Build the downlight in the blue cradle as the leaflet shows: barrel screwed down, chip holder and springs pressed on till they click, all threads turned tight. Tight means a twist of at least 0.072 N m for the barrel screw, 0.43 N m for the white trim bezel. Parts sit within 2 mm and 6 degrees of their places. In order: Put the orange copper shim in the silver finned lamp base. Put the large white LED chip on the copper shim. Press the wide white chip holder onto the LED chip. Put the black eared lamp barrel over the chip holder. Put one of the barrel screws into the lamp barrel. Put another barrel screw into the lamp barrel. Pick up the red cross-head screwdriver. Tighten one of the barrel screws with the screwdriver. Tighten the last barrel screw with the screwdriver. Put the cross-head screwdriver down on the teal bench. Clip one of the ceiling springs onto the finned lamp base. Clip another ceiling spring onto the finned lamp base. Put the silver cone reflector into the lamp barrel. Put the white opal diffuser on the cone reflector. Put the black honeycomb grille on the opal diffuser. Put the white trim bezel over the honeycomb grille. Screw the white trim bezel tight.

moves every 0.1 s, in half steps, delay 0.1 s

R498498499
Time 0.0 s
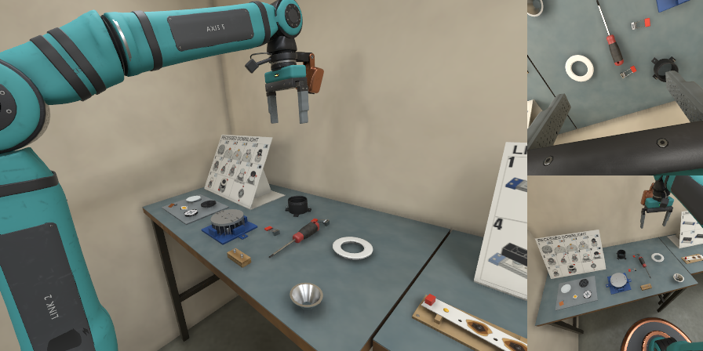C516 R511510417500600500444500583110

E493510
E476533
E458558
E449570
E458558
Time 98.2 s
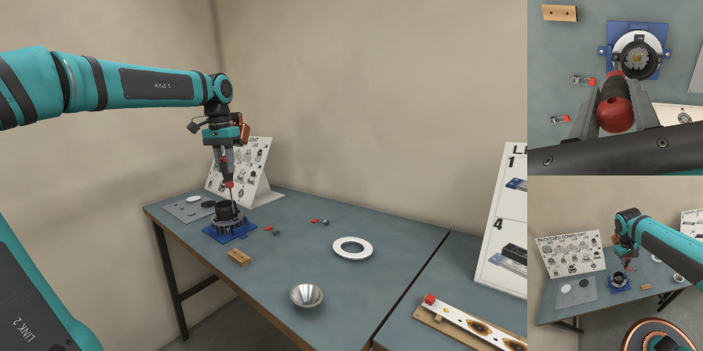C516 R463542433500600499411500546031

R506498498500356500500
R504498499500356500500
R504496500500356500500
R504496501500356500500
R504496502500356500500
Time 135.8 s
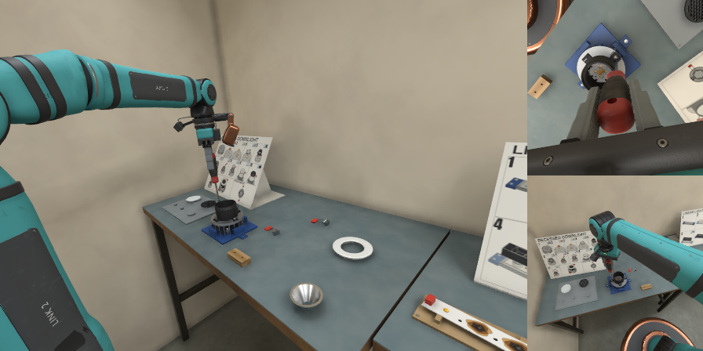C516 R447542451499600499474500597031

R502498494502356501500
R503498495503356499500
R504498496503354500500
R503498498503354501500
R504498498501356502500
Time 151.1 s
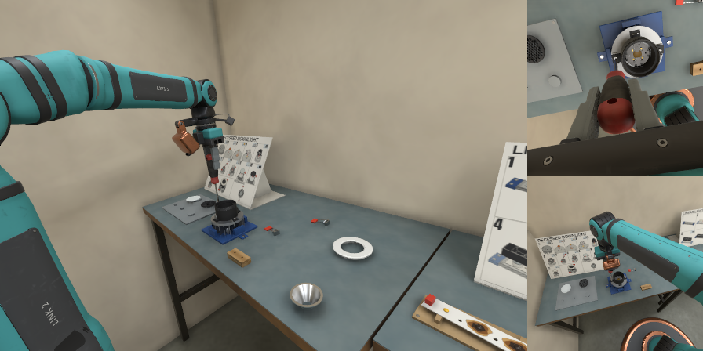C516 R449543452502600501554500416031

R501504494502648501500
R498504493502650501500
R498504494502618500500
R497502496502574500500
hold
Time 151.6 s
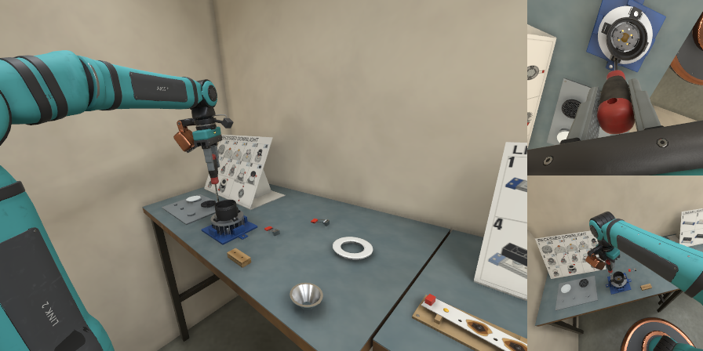C516 R450543451502600499469500405031

R499502498
hold
hold
R498502496502544499500
R496502497502588499500
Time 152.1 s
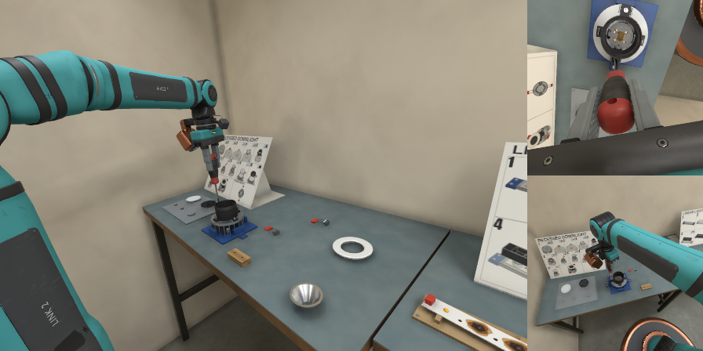C516 R449543451502600499457500410031

R495502496502624499500
R495502496502630499500
R496502496503600500500
hold
hold
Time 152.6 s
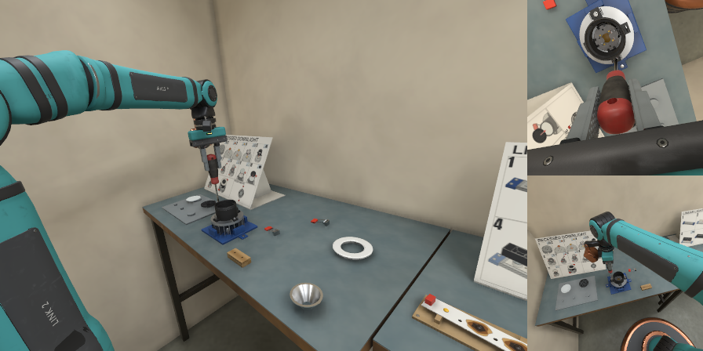C516 R449543450501600498410500457031

hold
R500502500
hold
R500502500502496501500
R500500500503484499500
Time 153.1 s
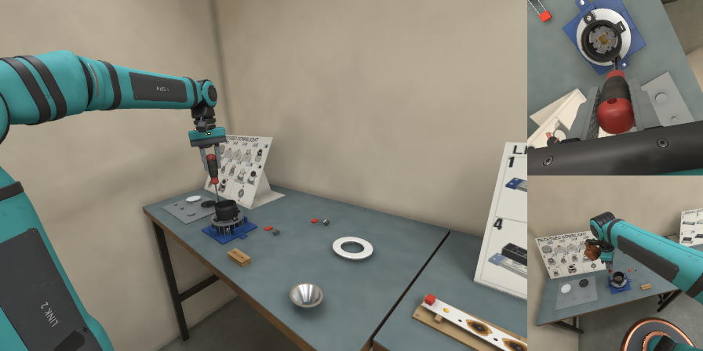C516 R449543450501600498406500466031

R500498500503478499500
R500494500
R500488500
R500482500
R498482499503498499500
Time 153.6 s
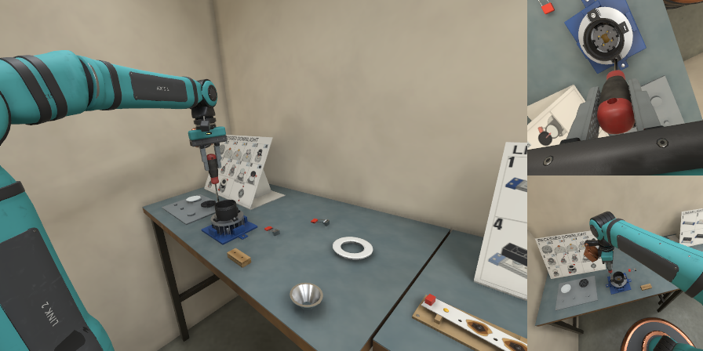C516 R449543450501600498410500457031

hold
hold
R499496497
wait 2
R499482497
R499464497
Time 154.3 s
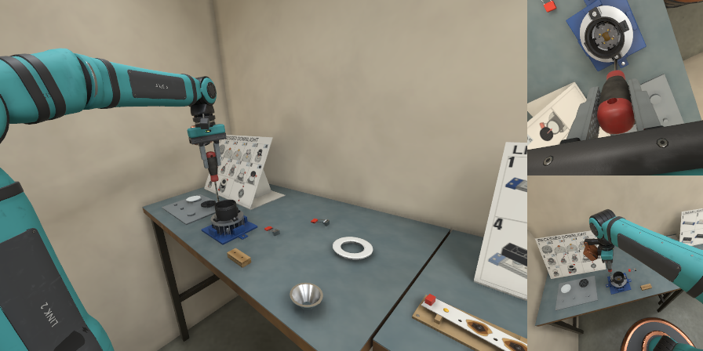C516 R449541451501600499410501456031

R500446496
R504436493500502500500
R517440479498514499500
R531448464496526498500
R546468449494536499500
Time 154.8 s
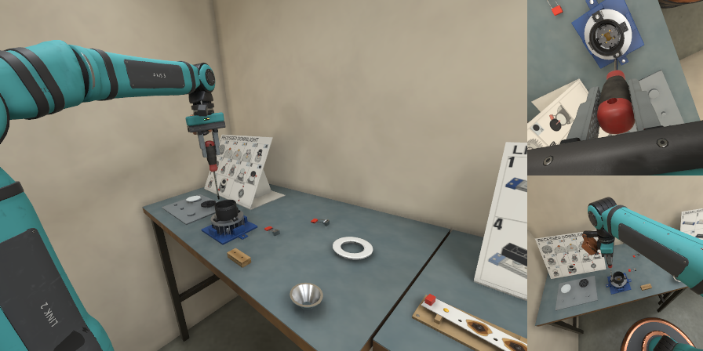C516 R450531449501600499409500459031

R553484440493542497500
R555498435491546497500
R557504433490546497500
R556508433492546498500
R557510434492546499500
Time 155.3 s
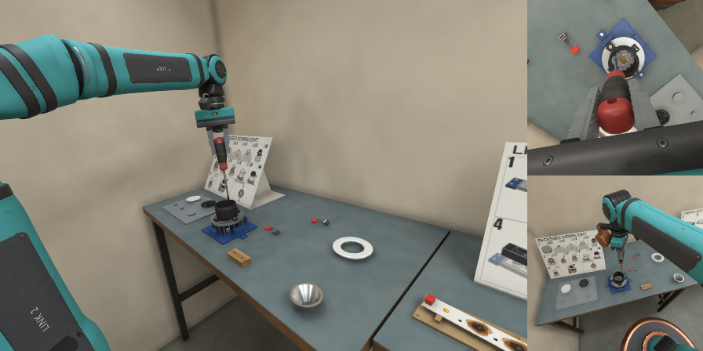C516 R461529437501600493401500488031

R556514435492548499500
R556518435492548500500
R555524436492548500500
R555528436492546501500
R555534435490546502500
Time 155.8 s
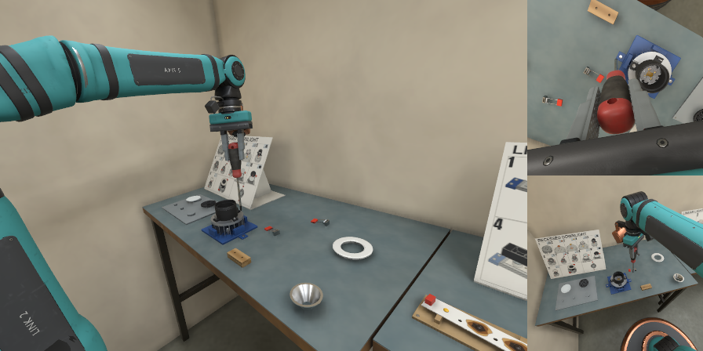C516 R472533425497599488402500521031

R554540435490546502500
R555546434492546502500
R554550436493546503500
R554554437493546503500
R555554438493546504500
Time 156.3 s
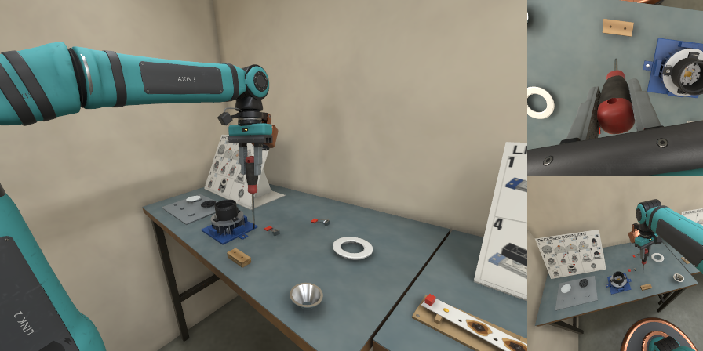C516 R484542412490598485414499551031

R553554438493546504500
R549552442494544505500
R538548455494534502500
R525544471496522501500
R512528484
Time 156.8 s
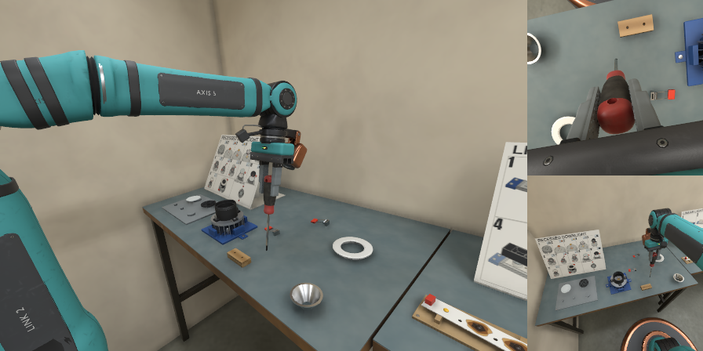C516 R494553401482597485433500574031

hold
R500502497500502500500
hold
hold
R498498499
R498502499500500500508
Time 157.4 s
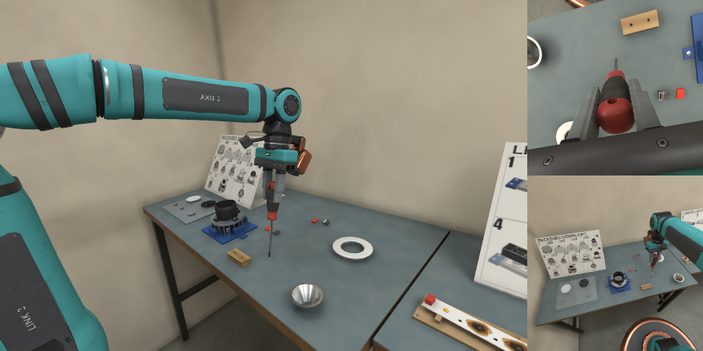C516 R495556400482597484435500576031

R498508499
R506514505
R517516514
R532518527
R544526538
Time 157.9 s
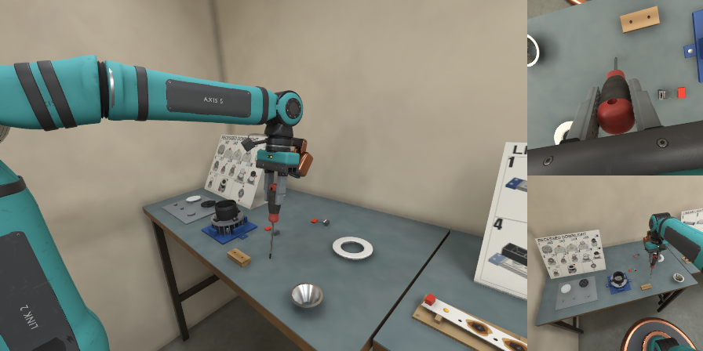C516 R496558401481597484435500576032

R552534544
R553544545501500498508
R552550544501500498500
R550554543
R546560539
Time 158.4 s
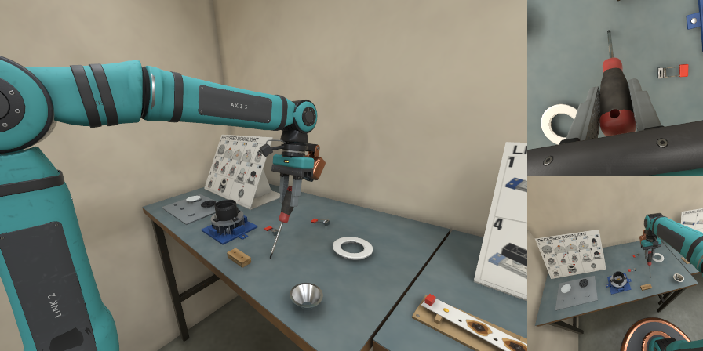C516 R507564410481597484435500576032

R543564536
R537566531
R532562527
R524558521
R518550516
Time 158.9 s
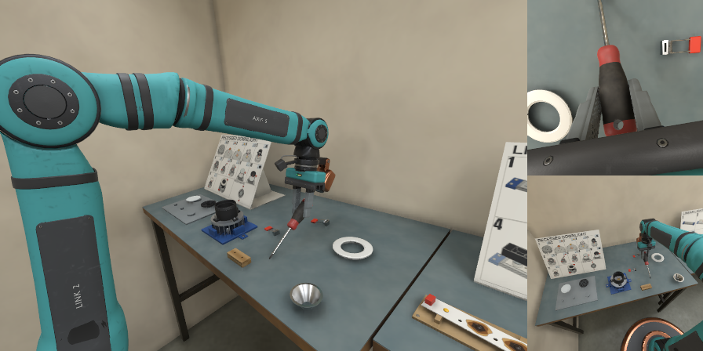C516 R515577417481597484435500576032

R514544512
R512542510
R511540509
R509542508
R506540505
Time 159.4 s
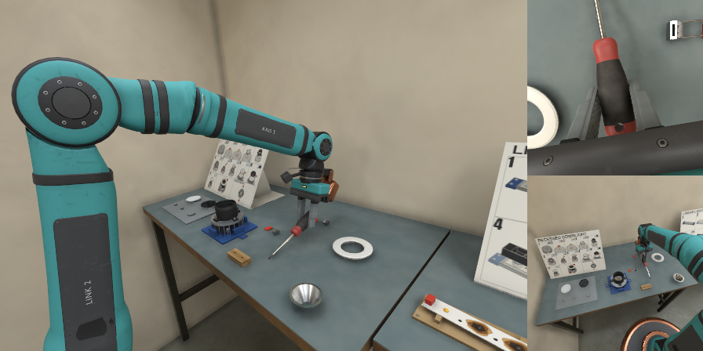C516 R518587420482597484435500576032

R505540504
R503530503500500500516
R502518501
hold
hold
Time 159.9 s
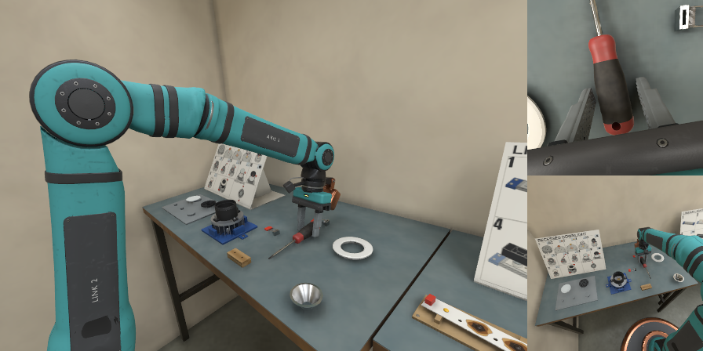C516 R519593421481597484435500576048

hold
hold
R498482499
R498466499
R502444501501506498500
R503436505503516497500
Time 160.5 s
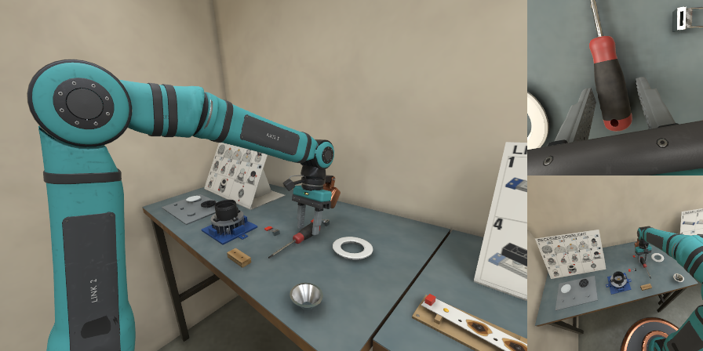C516 R519591421481597484435500576048

R514442514505540494500
R522458523506562489497
R532480531507580487500
R536494533505588487497
R536502531505590485500
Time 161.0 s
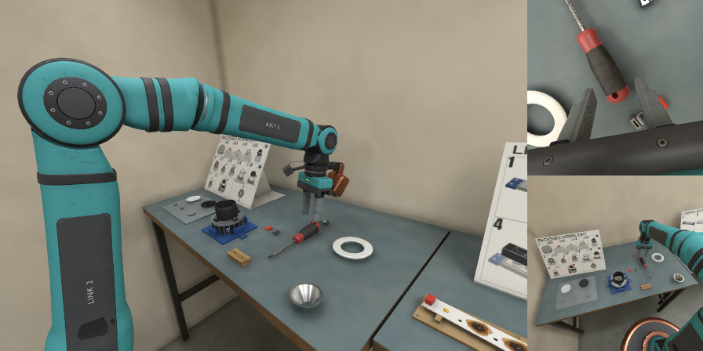C516 R524582425484599495471500596042

R536504532503590484497
R538504531501590484500
R539504532499590484497
R539506529497590484500
R537508529495586485500
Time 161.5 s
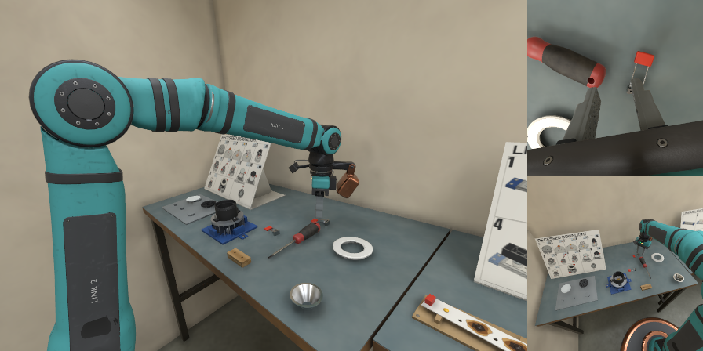C516 R531583431493600502527500596036

R529516522495572487500
R521524514496552491500
R512520507
R504510502499514498500
hold
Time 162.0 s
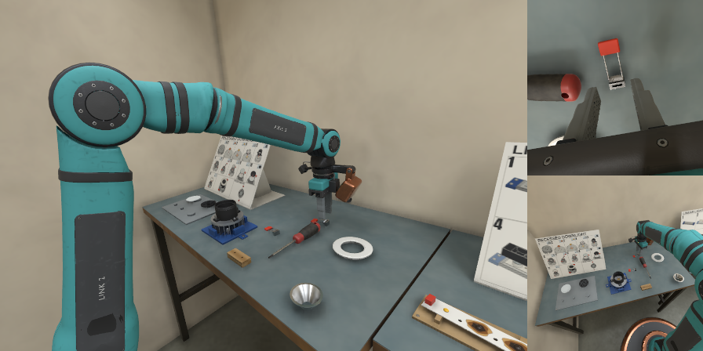C516 R536587435500600500563500577036

hold
hold
hold
R500514500
R500528500500498500500
R500538500
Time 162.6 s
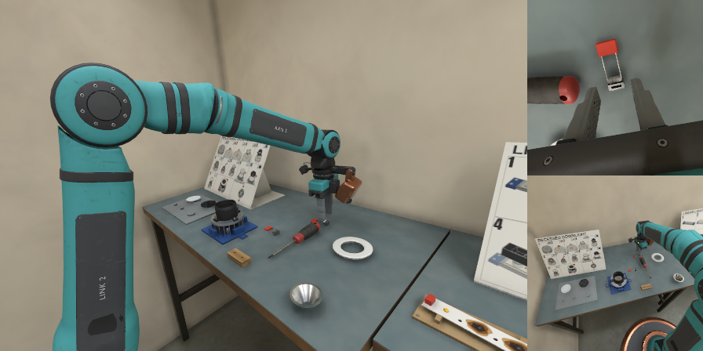C516 R536589435500600500564500576036

R500536500
R499524498
hold
hold
R499498498500500500464
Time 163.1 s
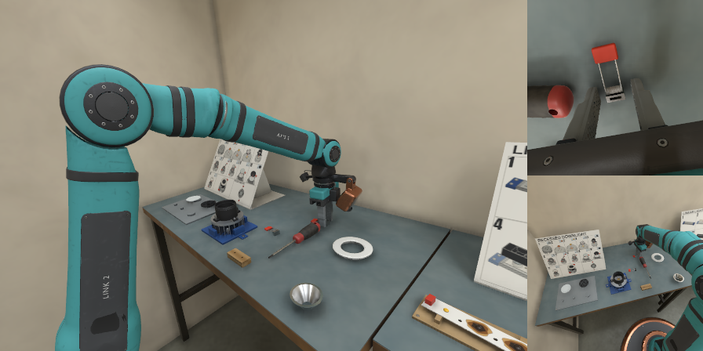C516 R536594435500600500564500577036

hold
hold
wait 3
R499490498
R494482499
R480472498500492500500
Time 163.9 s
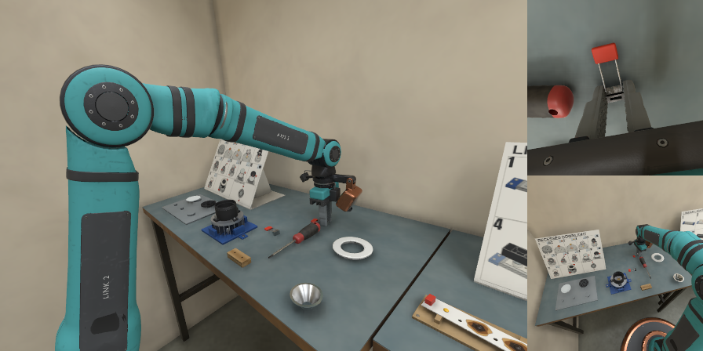C516 R536594435500600500564500577020

R460466499500482500500
R433460501500470500500
R412458500500462500500
R398454498500456500500
R395456498500454500500
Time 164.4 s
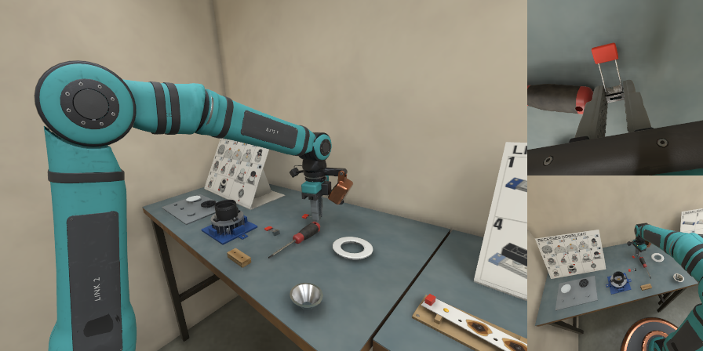C516 R528588435500600500553500585020

R394456498500452500500
R394456498501452502500
R392456498501452502500
R393454497501452502500
R393456498500452500500
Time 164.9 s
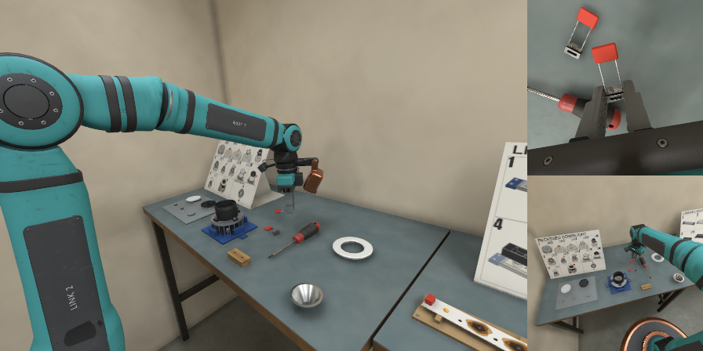C516 R507579435500600500523500597020

R392454497500452500500
R393456498500452500500
R392456499500452502500
R394456498500454502500
R394454498502454502500
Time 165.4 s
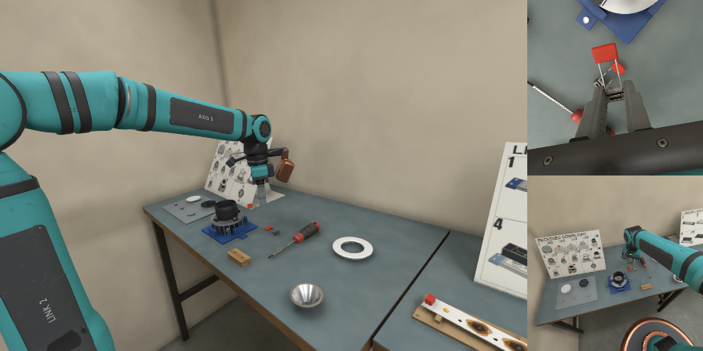C516 R485571435501600500489500599020

R393454497502454502500
R393456499501452502500
R392460498500452500500
R393470499500452500500
R402494498500456500500
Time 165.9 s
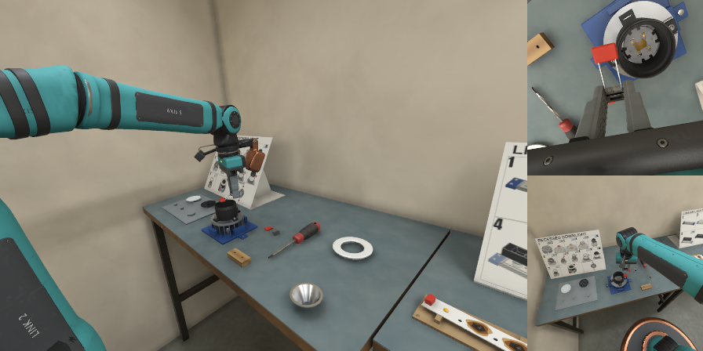C516 R464562435501600500457500590020

R413522500499462502500
R436552499501472503500
R458572500500482503500
R480572500
R491560498
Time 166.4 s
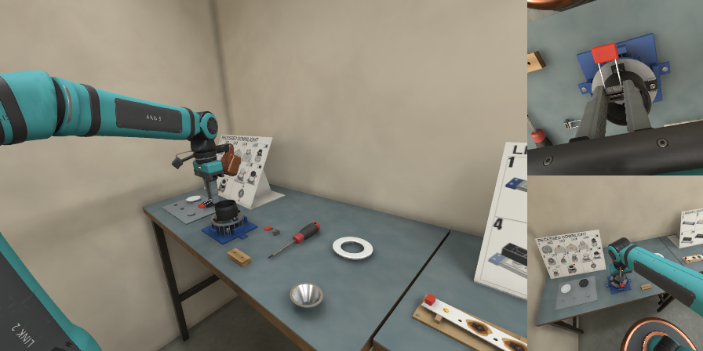C516 R448567435500600500436500577020

R497538497
hold
hold
hold
hold
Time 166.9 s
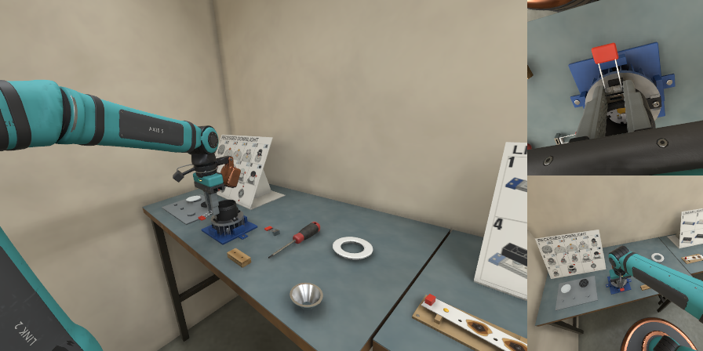C516 R447576435500600500435500576020

R500504500
R500510500499500502500
R500514500
R498512499
R498508499
hold
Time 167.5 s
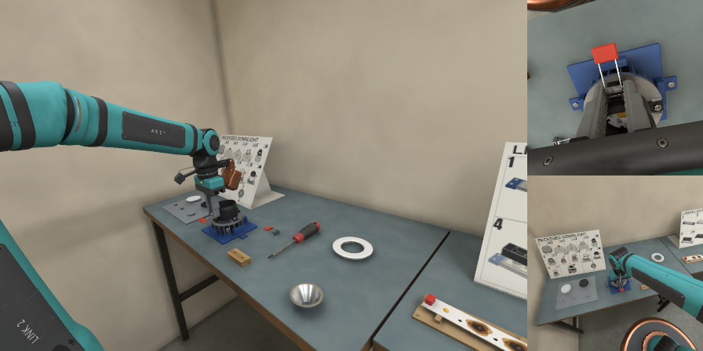C516 R447578435499600499435500576020

hold
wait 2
R498502499
R498506499
R498508499
R498510499
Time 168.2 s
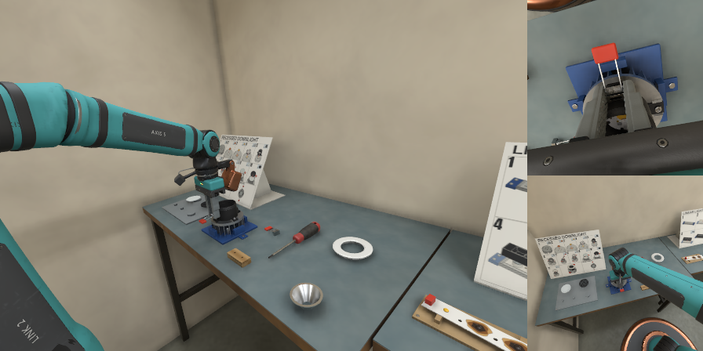C516 R447579435499600500435500576020

R500510497
R500512497
R500512497
R498516499
hold
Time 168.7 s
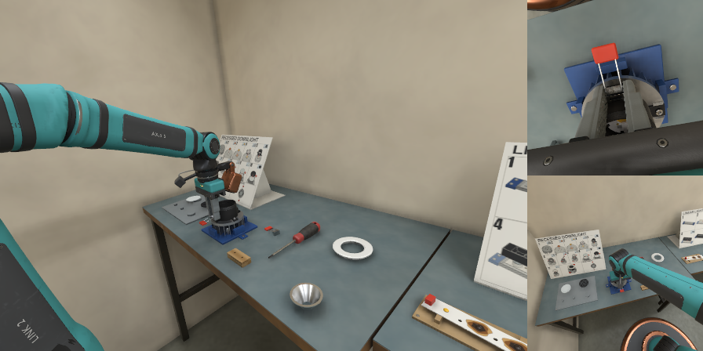C516 R447580435499600500435499576020

hold
hold
R500510500
R500504500
R500500500
R500496500
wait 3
R498496499500500500512
hold
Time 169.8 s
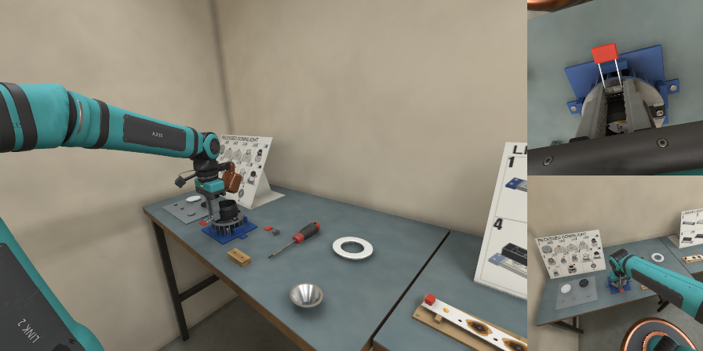C516 R447580435499600500435500576020

hold
hold
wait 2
R500482497
R500466497
R502446494500494500500
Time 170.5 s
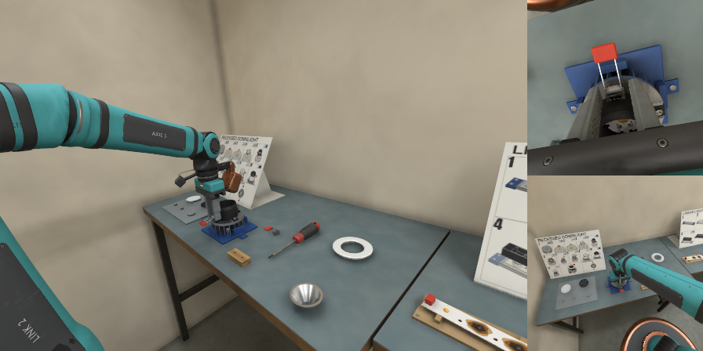C516 R447580435499600499435500576032

R508438488500486500500
R517442475500466500500
R526452459500448500504
R532460450500432500500
R538468446499426498500
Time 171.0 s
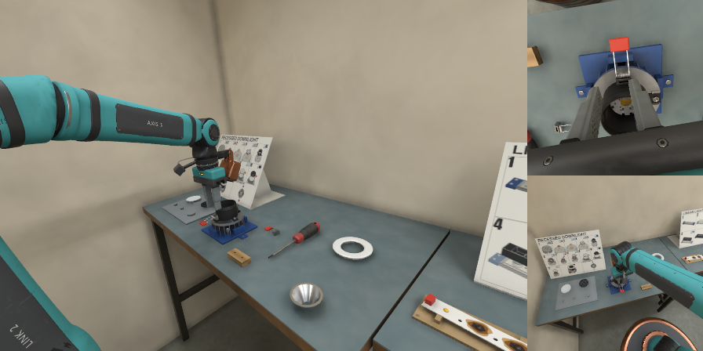C516 R449569432499600499425500566036

R543476450499424498500
R553486456499426498500
R567502469500426500500
R580518481500428500500
R597540497500430500500
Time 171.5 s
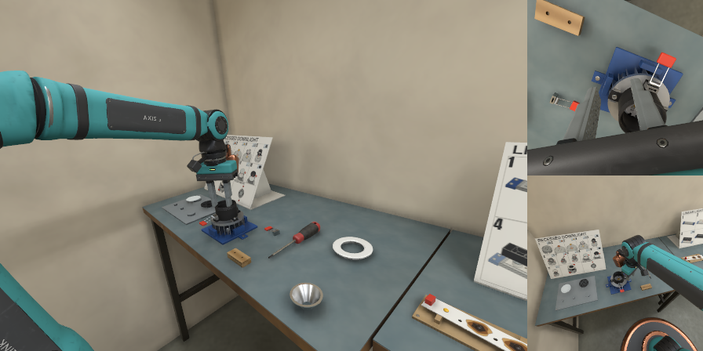C516 R459565423500600499402500520036

R609554509500432498500
R618564518500432498500
R619568519500434498500
R612566519500438500500
R599560516502444499500
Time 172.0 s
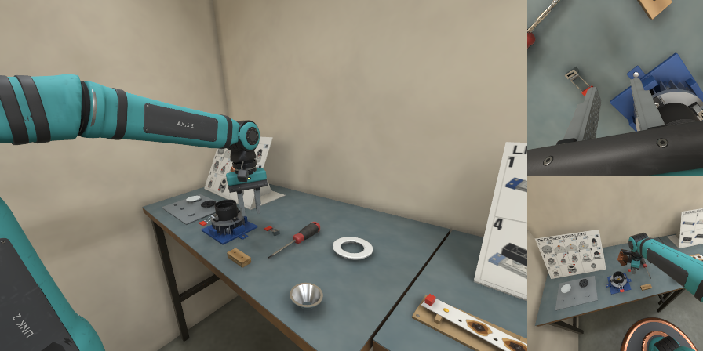C516 R480576424500600499404500472036

R573552511501460498500
R546544506501474498500
R520528502
hold
hold
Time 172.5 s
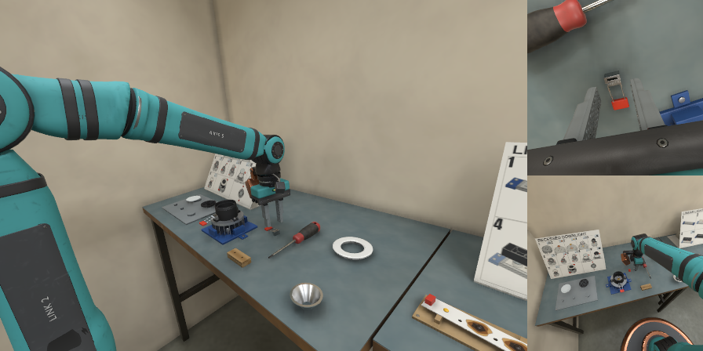C516 R495586427500600500415500447036

hold
R500510500
R500520500500498500500
R500528500
R500528500
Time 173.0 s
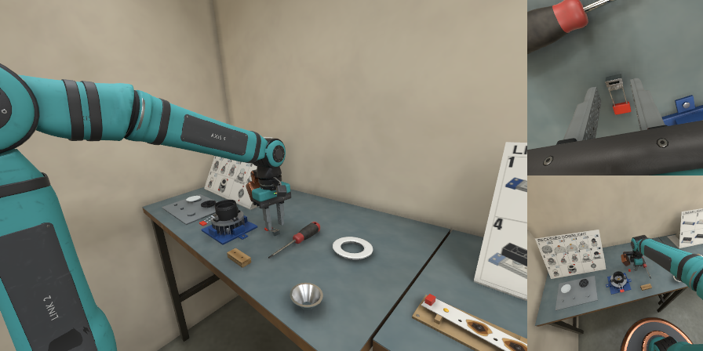C516 R495589427500600500416500446036

R498526499
R498524499
R498516499
hold
hold
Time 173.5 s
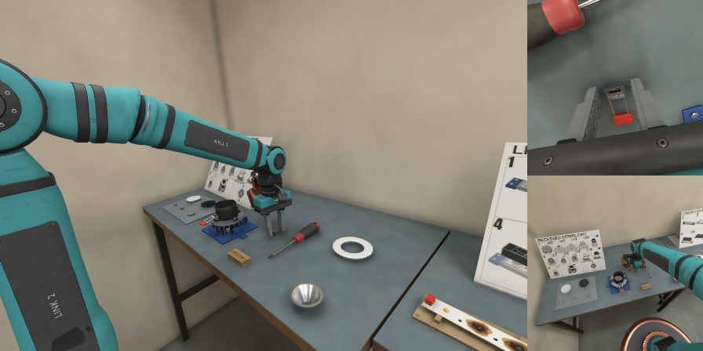C516 R495594427500600500416500446036

R498498499500500500464
hold
hold
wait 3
R499490497
R497482501501502498500
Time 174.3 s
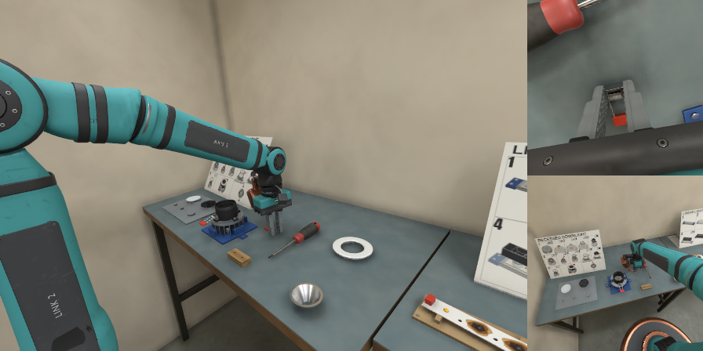C516 R495594427500600499416500446020

R487472509501518498500
R471464519500538500500
R455460531502558501500
R444460540502572501500
R440460544502580501500
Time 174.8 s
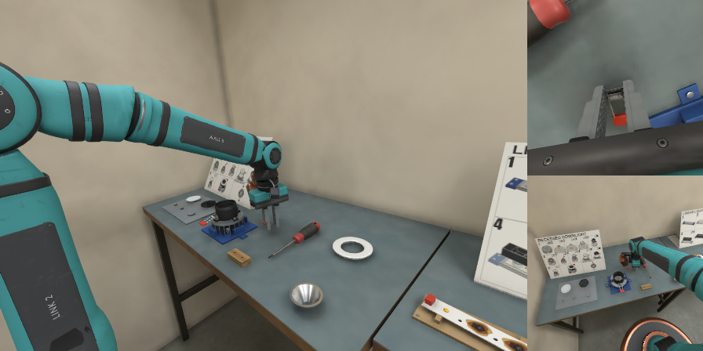C516 R492589430500600500408500460020

R437460547500584500500
R436460547500586500500
R437460546500586500500
R436460545502586502500
R437460545502584502500
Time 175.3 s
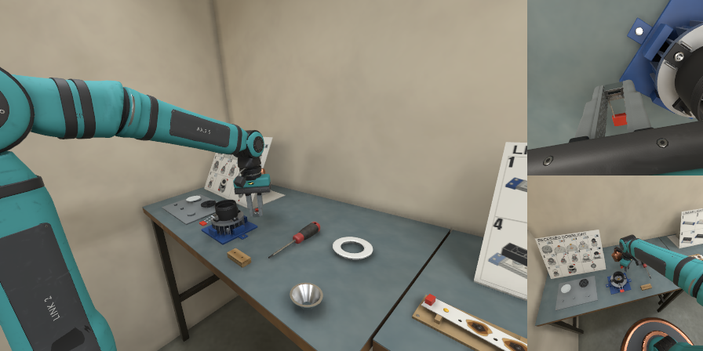C516 R480582439501600499401501517020

R436460546502584501500
R438464544501582502500
R449478536501568502500
R462492526500550500500
R478502515500528500500
